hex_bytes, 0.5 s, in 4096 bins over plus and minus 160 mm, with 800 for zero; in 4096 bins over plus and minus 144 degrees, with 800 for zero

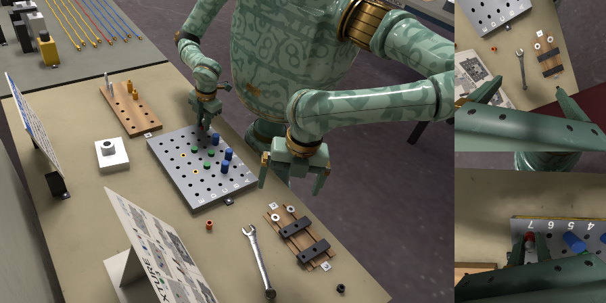R -5 772 921, -1 100 -1, 74 0 -67, 21. L 194 575 500, 1 100 0, 99 -1 -10, 110. Base. Camera 1681, 7 69 72, 99 -10 0

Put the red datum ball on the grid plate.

804803838800800800B68800800800800800800000800800800
